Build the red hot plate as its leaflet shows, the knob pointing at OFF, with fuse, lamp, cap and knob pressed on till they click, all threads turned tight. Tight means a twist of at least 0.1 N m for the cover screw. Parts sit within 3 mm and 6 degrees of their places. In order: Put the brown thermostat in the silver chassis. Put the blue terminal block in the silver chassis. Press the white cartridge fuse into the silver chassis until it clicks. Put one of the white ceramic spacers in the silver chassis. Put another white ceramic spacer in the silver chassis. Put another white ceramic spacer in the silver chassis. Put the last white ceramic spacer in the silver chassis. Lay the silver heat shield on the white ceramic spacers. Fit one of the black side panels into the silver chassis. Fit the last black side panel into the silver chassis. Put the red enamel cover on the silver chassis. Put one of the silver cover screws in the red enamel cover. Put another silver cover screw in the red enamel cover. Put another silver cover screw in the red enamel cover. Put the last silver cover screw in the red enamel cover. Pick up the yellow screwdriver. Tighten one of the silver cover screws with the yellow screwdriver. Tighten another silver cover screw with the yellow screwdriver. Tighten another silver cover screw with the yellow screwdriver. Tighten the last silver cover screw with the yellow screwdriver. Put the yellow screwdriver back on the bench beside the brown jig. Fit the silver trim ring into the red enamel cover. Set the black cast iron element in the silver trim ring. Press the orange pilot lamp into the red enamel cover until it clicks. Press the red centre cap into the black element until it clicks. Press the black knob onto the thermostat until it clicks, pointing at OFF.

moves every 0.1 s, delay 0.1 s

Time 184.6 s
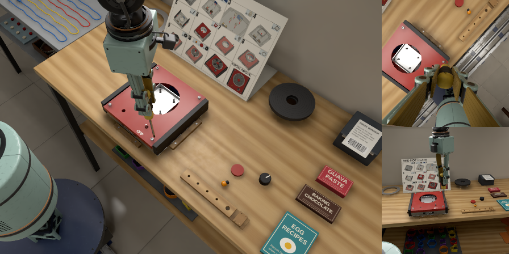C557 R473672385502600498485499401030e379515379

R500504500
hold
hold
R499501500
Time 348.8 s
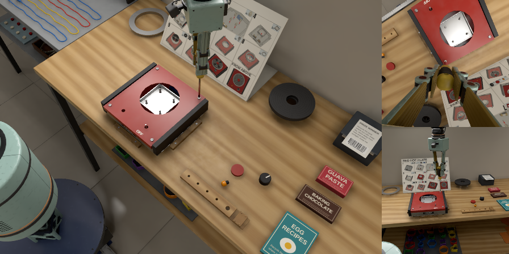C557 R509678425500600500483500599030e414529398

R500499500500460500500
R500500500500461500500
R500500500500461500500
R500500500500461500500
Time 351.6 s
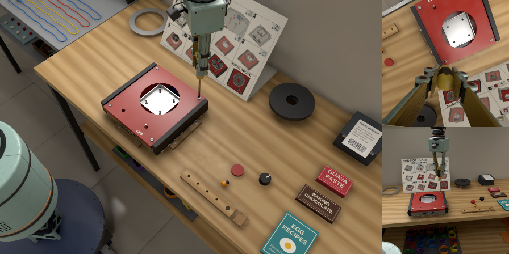C557 R509680425500600500483500598030e414530398

R501502500500540501500
R501502500500540501500
R500502499500540500500
R499502499500540500500
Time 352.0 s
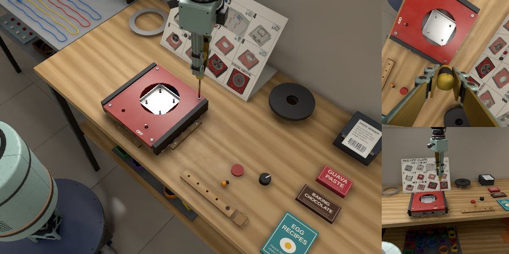C557 R509680425500600500542500591030e415530398

R500502499500540500500
R500502500500540501500
R500502500499540500500
R500502500499540500500
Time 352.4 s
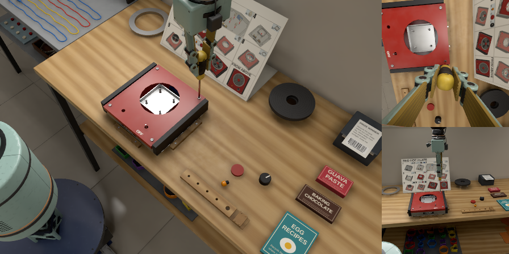C557 R509680425500600500587500550030e414530398

R500502500500540500500
R500502499500540500500
R500502499500540500500
R500502500500540500500
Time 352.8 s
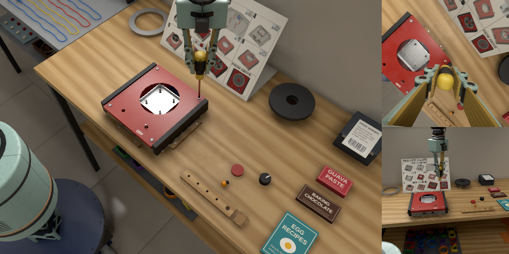C557 R509680425500600500600500499030e414530398

R500502500500540500500
R500502500500539500500
R500502500500539500500
R500502500500540500500
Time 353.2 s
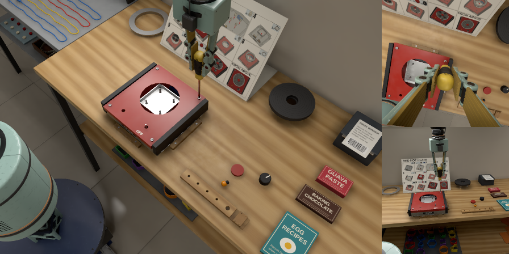C557 R509680425500600500577500437030e414530398

R500502500500535500500
R500502500500520500500
hold
hold
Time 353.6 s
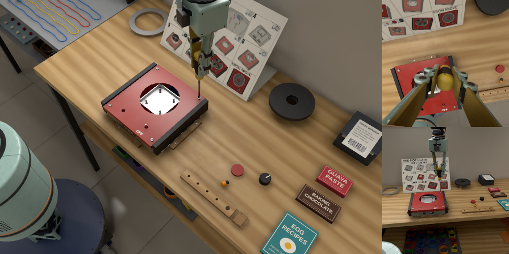C557 R509680425500600500546500411030e414530398

R500498500
R500496500500498500500
R500496500500484500500
R501498500500468500500
R501499500500461500500
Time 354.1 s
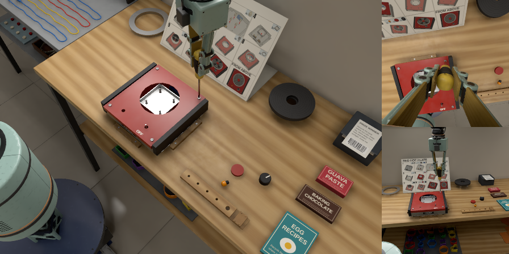C557 R509679425500600500550500413030e414529398

R500499500500461500500
R500500500500461500500
R500500500500461500500
R500500500500461500500
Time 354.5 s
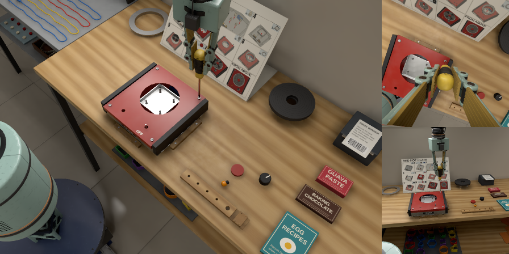C557 R509678425500600500593500463030e414529398

R500500500500460500500
R500500500500461500500
R500500500500461500500
R500499500500461500500
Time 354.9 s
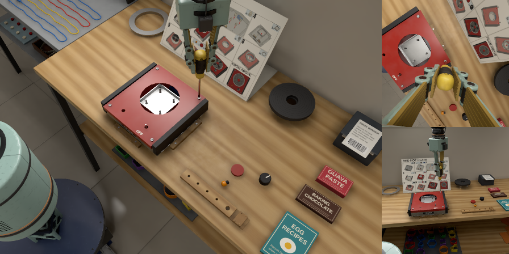C557 R509679425500600500599500515030e414529398

R500500500499461500500
R500500500499461500500
R500500500500460500500
R500499500500460500500
